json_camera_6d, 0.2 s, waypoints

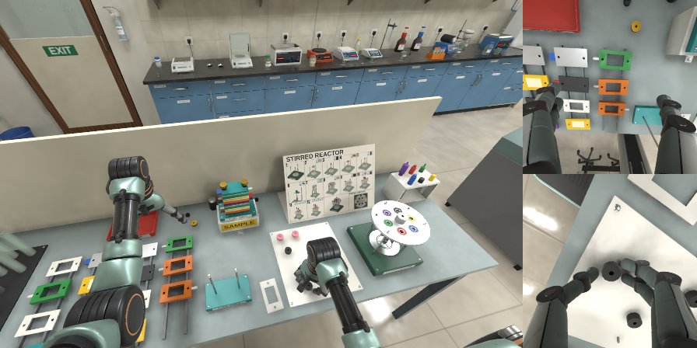R 165 382 734, 0 74 67, -74 -46 50, 30, tips 0 -24 145, 12 23 147, -12 23 147. L -332 164 699, 0 74 68, 98 -15 16, 126, tips 0 75 145, 12 -74 147, -12 -74 147. Base. Head -12 42. Camera 795, 0 -74 -67
{"right": {"position": [0.165, 0.382, 0.734], "rotation": [-0.675, 0.494, -0.548, -0.738, -0.457, 0.497], "gripper": 0.030, "thumb": [0.000, -0.024, 0.145], "index": [0.012, 0.023, 0.147], "middle": [-0.012, 0.023, 0.147]}, "left": {"position": [-0.332, 0.164, 0.699], "rotation": [-0.215, -0.661, 0.719, 0.977, -0.146, 0.158], "gripper": 0.126, "thumb": [0.000, 0.075, 0.145], "index": [0.012, -0.074, 0.147], "middle": [-0.012, -0.074, 0.147]}, "base": [0.000, 0.000, 0.000], "head": [-0.216, 0.737]}

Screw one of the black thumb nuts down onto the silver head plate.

{"right": {"position": [0.165, 0.382, 0.734], "rotation": [-0.675, 0.494, -0.548, -0.738, -0.457, 0.497], "gripper": 0.020, "thumb": [0.000, -0.019, 0.145], "index": [0.012, 0.017, 0.147], "middle": [-0.012, 0.018, 0.147]}, "left": {"position": [-0.332, 0.164, 0.699], "rotation": [-0.215, -0.661, 0.719, 0.977, -0.146, 0.158], "gripper": 0.126, "thumb": [0.000, 0.075, 0.145], "index": [0.012, -0.074, 0.147], "middle": [-0.012, -0.074, 0.147]}, "base": [0.000, 0.000, 0.000], "head": [-0.216, 0.737]}
